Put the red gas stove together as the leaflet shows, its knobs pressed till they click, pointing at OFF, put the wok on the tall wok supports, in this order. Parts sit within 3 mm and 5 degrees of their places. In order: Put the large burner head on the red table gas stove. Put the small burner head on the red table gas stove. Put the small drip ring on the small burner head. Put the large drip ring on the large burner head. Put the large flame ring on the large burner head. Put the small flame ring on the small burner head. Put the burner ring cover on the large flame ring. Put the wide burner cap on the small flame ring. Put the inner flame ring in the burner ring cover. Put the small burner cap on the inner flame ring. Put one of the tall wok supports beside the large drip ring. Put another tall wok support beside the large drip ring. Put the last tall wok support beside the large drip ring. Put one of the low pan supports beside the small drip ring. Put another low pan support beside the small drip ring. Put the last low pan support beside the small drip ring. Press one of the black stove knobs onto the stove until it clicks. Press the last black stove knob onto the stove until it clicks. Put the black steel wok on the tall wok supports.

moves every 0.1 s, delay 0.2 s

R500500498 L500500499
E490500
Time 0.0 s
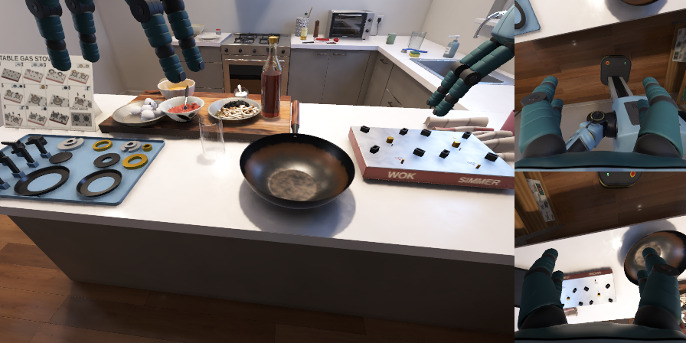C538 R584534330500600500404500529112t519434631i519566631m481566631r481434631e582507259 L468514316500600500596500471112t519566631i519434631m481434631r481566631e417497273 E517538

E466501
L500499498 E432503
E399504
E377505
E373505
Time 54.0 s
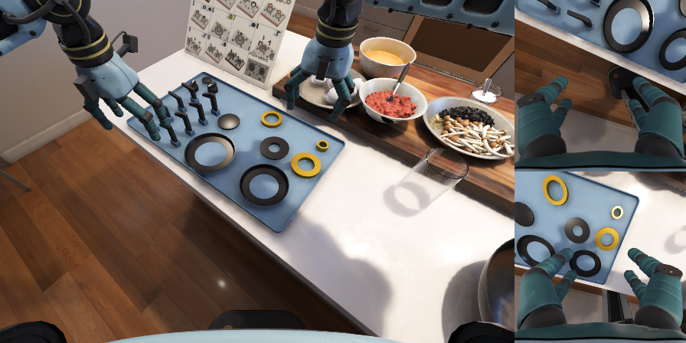C555 R531581350498600502593503463073t519456631i519545631m481545631r481456631e587524295 L442581337502600503596499471088t519552631i519448631m481448631r481552631e389542281 E500555

hold
Rt500498500i500501500m500502500r500498500
Rt500486500i500513500m500514500r500486500
Rt500470495i500532494m500532494r500468494
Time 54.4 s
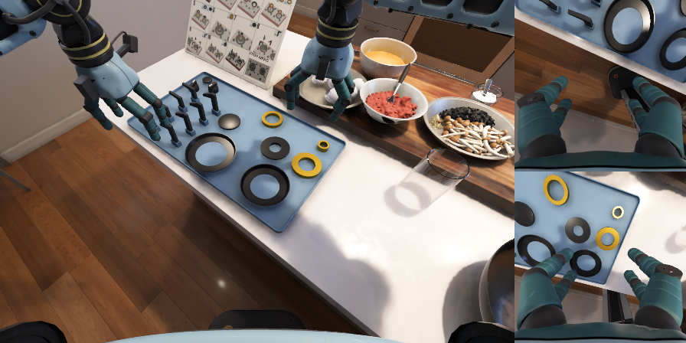C555 R531581350498600502593503463073t519456631i519545631m481545631r481456631e587524295 L442581337502600502596499471088t519552631i519448631m481448631r481552631e389542281 E500555

Rt500459486i500543485m500543485r500458485
Rt500464483i500538482m500538482r500462482
Rt499478486
hold
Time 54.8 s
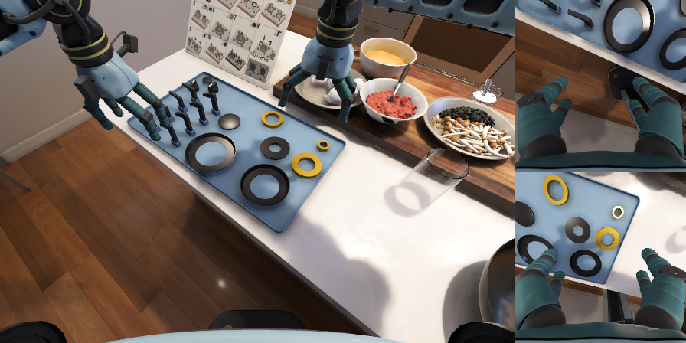C555 R531581350498600502593503463112t519428627i519571627m481571628r481430627e587524295 L442581337502600502596499471088t519552631i519448631m481448631r481552631e389542281 E500555

hold
Rt500499499
R498502496500500499500t500512507i500488508m500488507r500512507
R492507492498500498500t500513509i500487509m500487509r500513509
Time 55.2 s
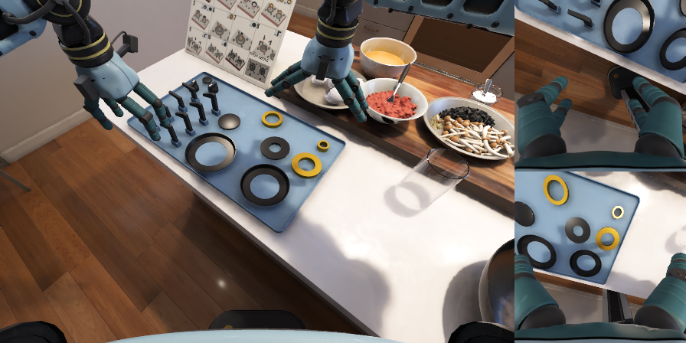C555 R531581350498600502593503463112t518406613i519594613m481594613r481406613e587524295 L442581337502600503596499471088t519552631i519448631m481448631r481552631e389542281 E500555

R483515485498499497500t500513509i500487509m500489507r500512507
R474523478498498498500t500511507i500488507m500490506r500511506
R467530473499496499500t500503502i500491506m500490506r500510506
R463536469500493500500t500505503r500505503
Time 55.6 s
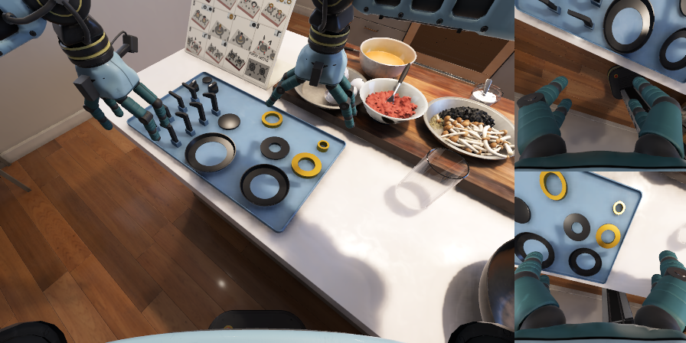C555 R528584348500600501593500464112t518420623i519582622m481583621r481418621e585524295 L442581337502600503596499471088t519552631i519448631m481448631r481552631e389542281 E500555

R461542468500488501500t500502501i500498501m500497501r500501500
R462546468500483501500t500508504i500492504m500492504r500506503
R465548470500480501500t500501501i500499501m500499501r500502502
R471548475500479501500i500500499
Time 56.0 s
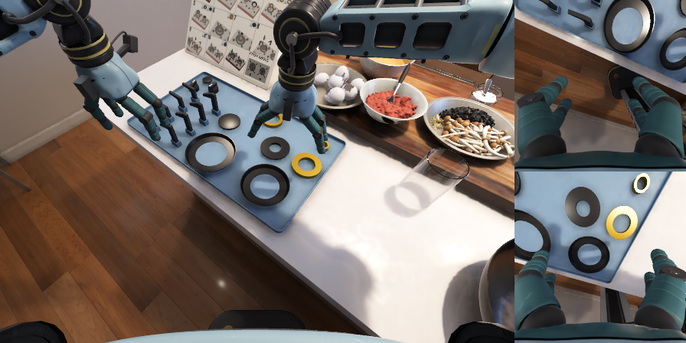C555 R516596339501600500596499472112t518425626i519574626m481574626r481424625e581526298 L442581337502600503596499471088t519552631i519448631m481448631r481552631e389542281 E500555

R479544481500482501500i500502499m500502499e483517509
R487537488500487501500
R494527493500491501500i500501500
R498516496
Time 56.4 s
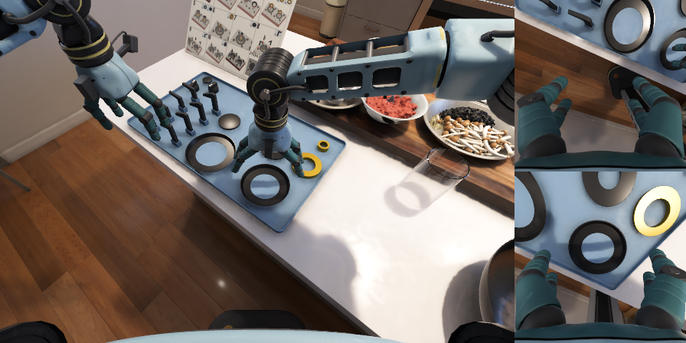C555 R507611331501600500600499493112t518426627i519573627m481573627r481426627e575532302 L442581337502600502596499471088t519552631i519448631m481448631r481552631e390542281 E500555

hold
hold
hold
hold
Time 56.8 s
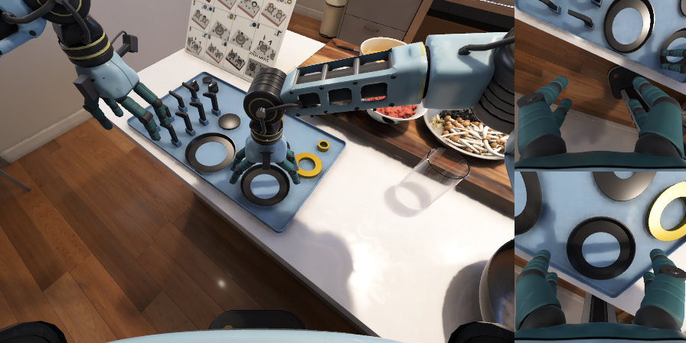C555 R506616330500600500600500499112t518426627i519574627m481573627r481426627e573535303 L442581337502600503596499471088t519552631i519448631m481448631r481552631e389542281 E500555

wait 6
R502499500
hold
hold
R501500499
hold
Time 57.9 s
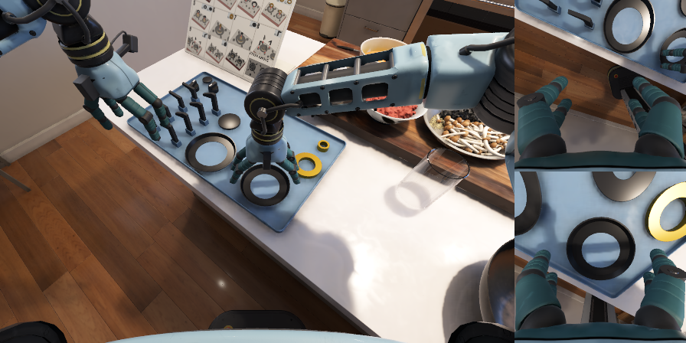C555 R506616330500600500600500499112t518426627i519574627m481573627r481426627e573535303 L442581337502600503596499471088t519552631i519448631m481448631r481552631e389542281 E500555

hold
R501504499
R502509499
R502515499
R502518499
R502520498
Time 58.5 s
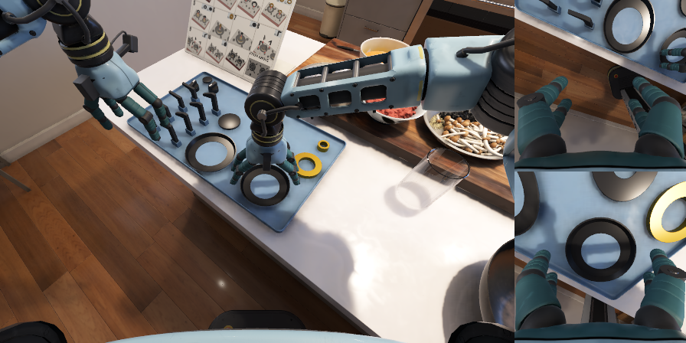C555 R506618330500600500600500499112t518426627i519574627m481574627r481426627e573536303 L442581337502600503596499471088t519552631i519448631m481448631r481552631e389542281 E500555

R502519498
R501515499
R501511499
R501507499
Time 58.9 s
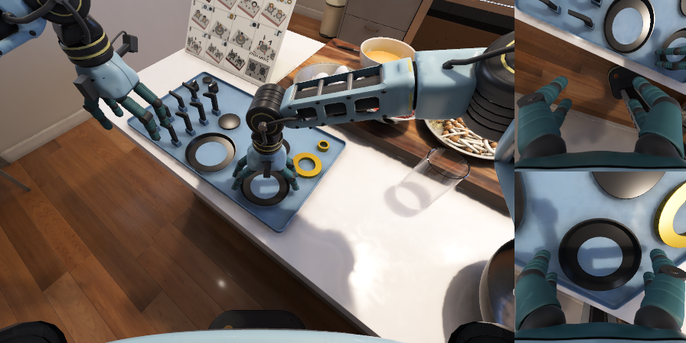C555 R506624330500600500600500499112t518426627i519574627m481574627r481426627e572539304 L442581337502600503596499471088t519552631i519448631m481448631r481552631e389542281 E500555

hold
hold
hold
hold
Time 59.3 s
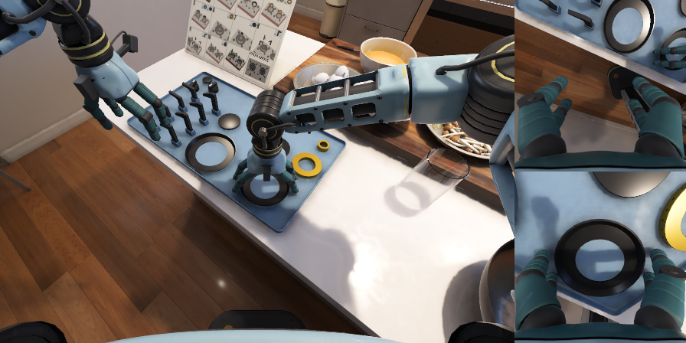C555 R506626330500600500600500499112t518426627i519574627m481574627r481426627e572540304 L442581337502600503596499471088t519552631i519448631m481448631r481552631e389542281 E500555

Rt500507504i500493504m500490505r500507504
hold
Rt500507504i500493504m500496503r500507504
Rt500503501i500497501m500501500r500503501
Rt500516505i500478506m500479506r500523506
Rt500530505i500456505m500455505r500544505
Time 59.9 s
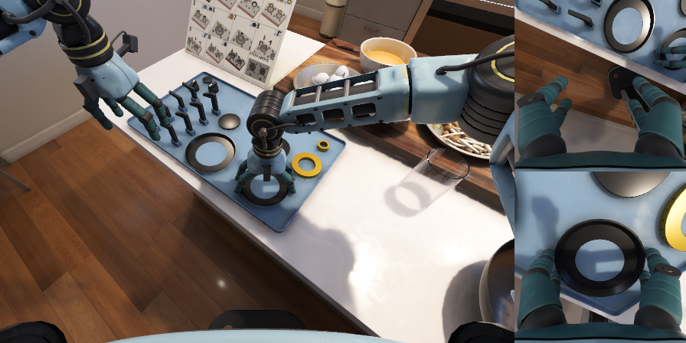C555 R506626330500600500600500499112t518431630i519568630m481568630r481431630e572540304 L442581337502600503596499471088t519552631i519448631m481448631r481552631e389542281 E500555

Rt500535505i500446502m500446503r500553503
Rt500531505i500451503m500450503r500548503
Rt499526505i500458504m500459505r500541504
Rt499521505i500465505m500466505r500534505
Rt499518504i500470505m500471505r500529505
Rt499516504i500474505m500475505r500525505
Rt499514504i500476505m500477505r500523505
Lt500507499i500493499m500493499r500507499
Lt500521495i500479495m500479495r500521495
Lt500534487i500466487m500465487r500535487
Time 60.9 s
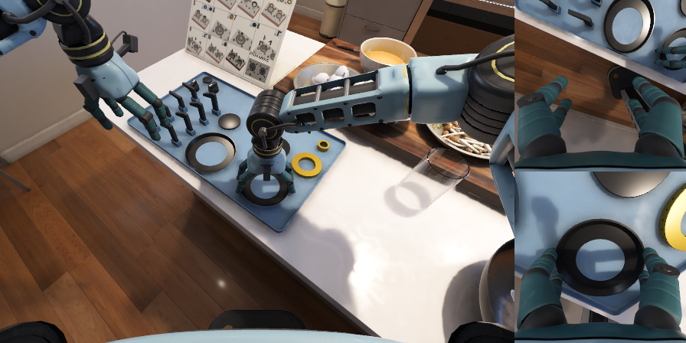C555 R506626330500600500600500499112t519435631i519565631m481567630r481435631e572540304 L442581337502600503596499471088t519552631i519448631m481448631r481552631e390542281 E500555

Lt500533484i500465483m500464483r500536483
Lt500523486i500475485m500475485r500525485
hold
hold
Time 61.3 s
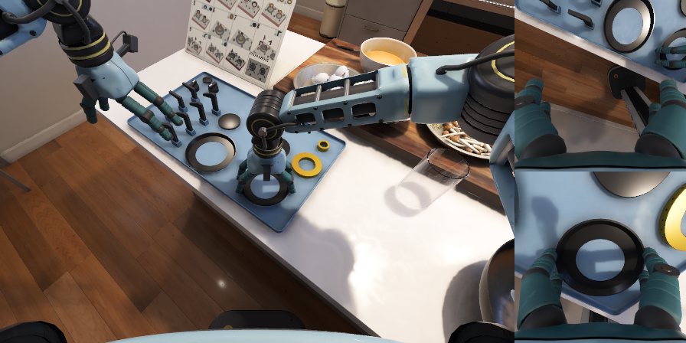C555 R506626330500600500600500499112t519434631i519565631m481567630r481434631e572540304 L442581337502600503596499471112t519591616i519411617m481410617r481590617e390542281 E500555

hold
R501490499t498514504i501477505m501478505r501522505 L509503505499500501500t500493505i500506504m500506504r500494504
R502479499500498500500t498513504i501478505m501479505r501520505 L518508512498500502500t500487508i500506504r500488508
R503463499500495500500t498512504i501480505m501481505r501518505 L531515522i500506504m500506504
R507452500500491500500i501480505m501481505r501518505 L540521528498500502500t500496502i500506503m500506503r500497501
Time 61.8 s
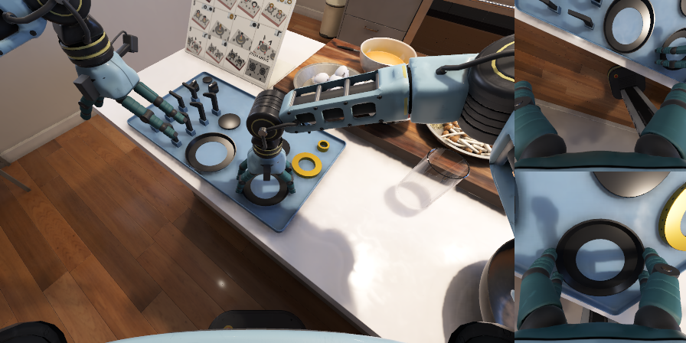C555 R506626330500600500600500499112t519434631i519565631m481567630r481434631e572540304 L443581337502600502596499471112t519593614i519409616m481409615r481593614e390542282 E500555

R512443500500488500500t499512504i501481505m501481505r501517505 L547526533t500498501m500505503r500497501
R519438501500486500500t499513504i501479505m501478506r501520505 L550530535t500495503i500507504m500507504r500495503
R528439502500485500500t499515504i501477505m501476506r501522505 L548534534t500499501i500501501m500501501r500498501
R537442503500484500500i501475505m501475505r501523505e532478482 L543536530502499500500
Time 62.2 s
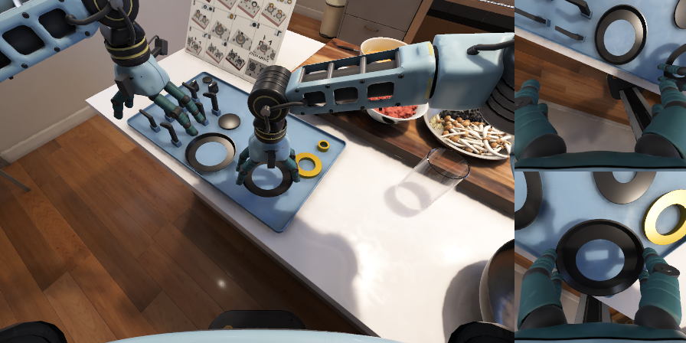C555 R508613330500600500600500506112t519434631i519565631m481567630r481434631e575534302 L453587345500600499596500471112t519583620i519417620m481417620r481584620e400543291 E500555

R545448504499484500500t499516504i501475505m501474505r501524505 L532534522m500499499
R552454505499484500500t499515504i501475505m501475505r501523505 L521529513
R558463506499486499500i501476505m501477505r501522505 L510519506
R562470507500488499500t499514504i501477505m501478505r501521505 L504510502
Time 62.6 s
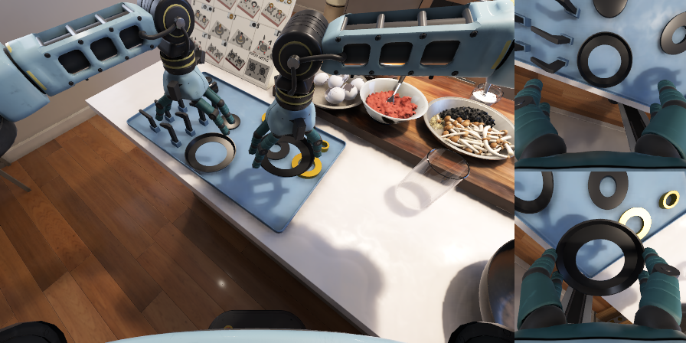C555 R518594332499600501597500523112t519434631i519565631m481566630r481434631e585527296 L467598355499600499596500472112t519582621i519418621m481418621r481582621e414547300 E500555

R565477507501492500500t499513504i501478505m501479505r501520505
R567483507502495502500t499512504i501479505m501480505r501519505 L500501499
R564489507i501479505m501480505r501518505e536508471
R559493506501498501500i501479505m501479506r501518505
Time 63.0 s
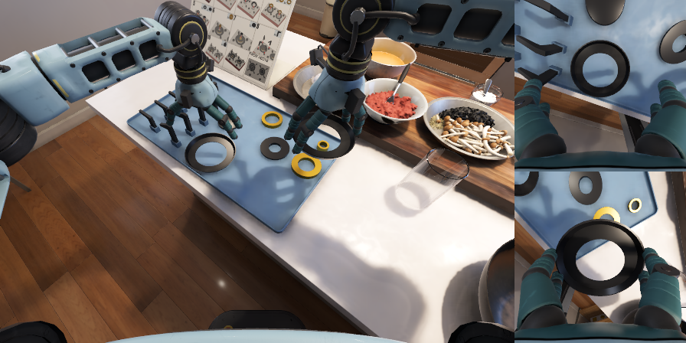C555 R536584334499600501593501537112t519434631i519565631m481566630r481434631e599526288 L469603357500600500596500472112t519582621i519418621m481418621r481582621e416549301 E500555

R548496505t499514504i501477505m501477506r501521505
R536498503501499499500t499515504i501475505m501475506r501523505
R522499502t499516504i501474505m501474505r501524505
R511499500i501474505m501474505r501524505
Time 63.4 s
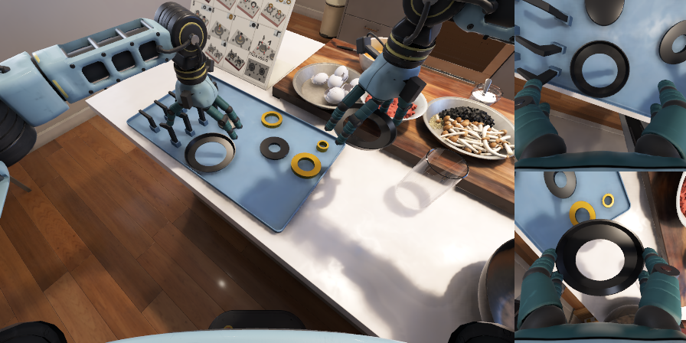C555 R555581337496600502592502539112t519434631i519565631m481566631r481434631e609529279 L469603357500600500596500472112t519582621i519418621m481418621r481582621e416549302 E500555

Ri501474505m501475505r501523505
Rt498515504i501475505m501477505r501522505
Rt498513504i501477505m501478505r501521505
Ri502478505m501479505r501519505
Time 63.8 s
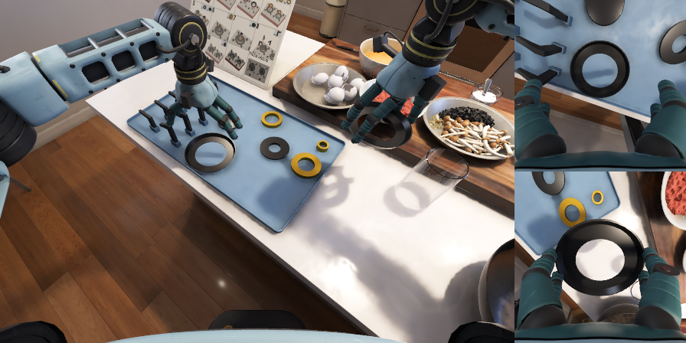C555 R561581337497600503592501539112t519434631i519565631m481566630r481434631e612530277 L469603357500600500596500472112t519582621i519418621m481418621r481582621e416549301 E500555

Rt499512504i502479505m501480505r502518505
Ri502479505m501480505r502518505
R498499499i502479505m502479505r502519505
Rt499514504i502477505m502477505r502521505
Rt499515504i502476505m502476505r502522505
Ri502476505m502476505r502522505
Ri502476505m502476505r502522505
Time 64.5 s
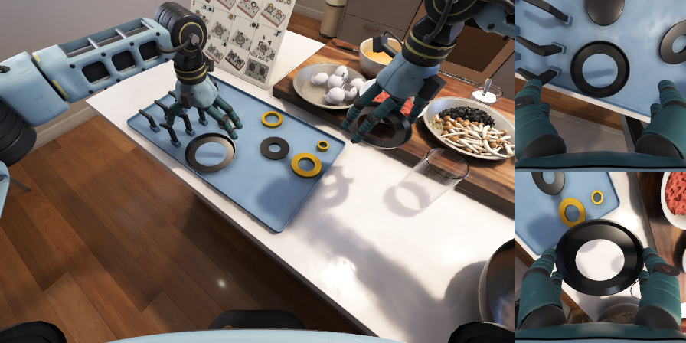C555 R561581337497600503592501539112t518434631i519565631m481566630r481434631e612530277 L469603357500600500596500472112t519582621i519418621m481418621r481582621e416549301 E500555

Rt499514504i502476505m502477505r502521505
Ri502477505m502478505r502520505
Rt498513504i502478505m502479505r502519505 L499502499
Ri502478505m502480505r502519505 L499507499
Rt498512504i502479505m502480505r502519505 L499514498
Ri502478505m502479506r502519505 L499521498
Rt499513504i502478505m502478505r502520505 L499529498
Rt499514504i502476505m502476505r502521505 L498537498
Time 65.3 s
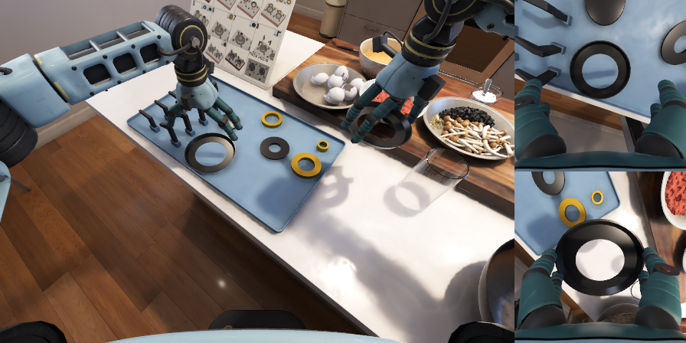C555 R561581337497600503592501539112t518434631i519565631m481566630r481434631e612530277 L469606357500600500596500472112t519582621i519418621m481418621r481582621e416551301 E500555

Rt499516504i502474505m502474505r502523505 L499542498500500499500
Ri502474505m502474505r502524505 L499544498
Ri502474505m502475505r502523505 L499540498
Rt499514504i502475505m502477505r502522505 L499532498
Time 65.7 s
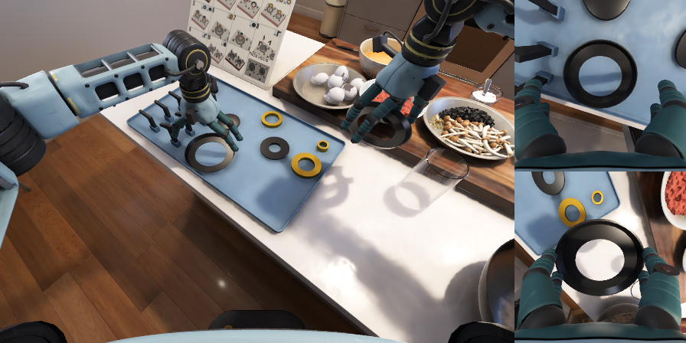C555 R561581337497600503592501539112t518434631i519565631m481566631r481434631e612530277 L469615357500600500596500472112t519582621i519418621m481418621r481582621e416555301 E500555

Rt499513504i502477505m502478505r502520505 L499521499
Rt499512504i502479505m502480505r502519505
Ri502479505m502481505r502518505 L500504499
Ri502480505m502481505r502517505
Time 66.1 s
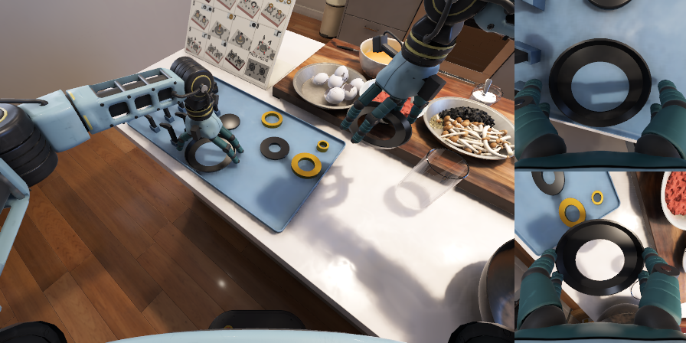C555 R561581337497600503592501539112t519434631i519565631m481566630r481434631e612530277 L469627357500600499596500472112t519582621i519418621m481418621r481582621e417560301 E500555

Ri502479505m502479505r502518505 L500500498
Rt498513504i502478505m502478505r502520505
Rt498514504i502477505m502477505r502521505
Ri502477505m502477505r502522505
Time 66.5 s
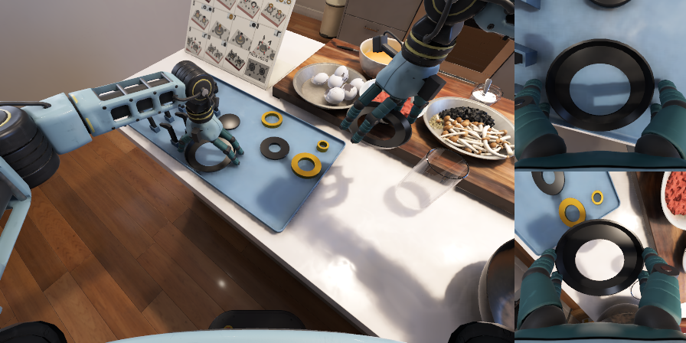C555 R561581337497600503592501539112t518433631i519564631m481566631r481434631e612530277 L469628357500600500596500472112t519582621i519418621m481418621r481582621e417560301 E500555

Ri502477505m502477505r502521505
Ri502477505m502477505r502521505 L498499499
Ri502477505m502478505r502521505
Ri502478505m502478505r502520505
Ri502478505m502479505r502520505
Rt499513504i502478505m502479505r502520505
Ri502478505m502478505r502520505 L500500499
Ri502478505m502478505r502520505 Lt500496502i500504502m500506504r500495503
Ri502478505m502478505r502520505
Ri502478505m502478505r502520505 Lt500496502i500504502r500495503
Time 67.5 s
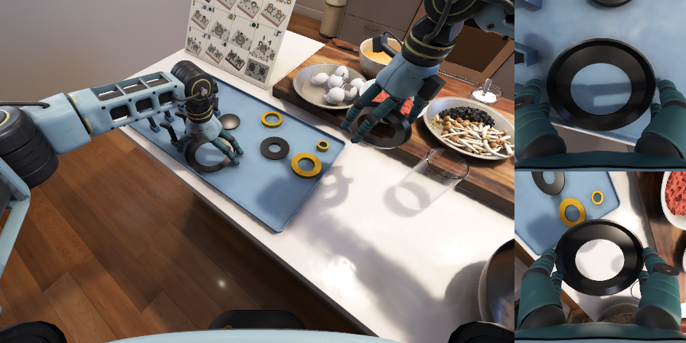C555 R561581337497600503592501539112t518434631i519564631m481566630r481434631e612530277 L468628357500600500596500472112t519582621i519418621m481418621r481582621e417560301 E500555

Ri502478505m502478505r502520505 Lt500496503i500505503m500504503r500496503
Ri502478505m502478505r502520505 Li500504503r500496503
Ri502478505m502478505r502520505 Lt500497503r500501500
Ri502478505m502478505r502520505 Lt500495502i500507503m500509504r500492504
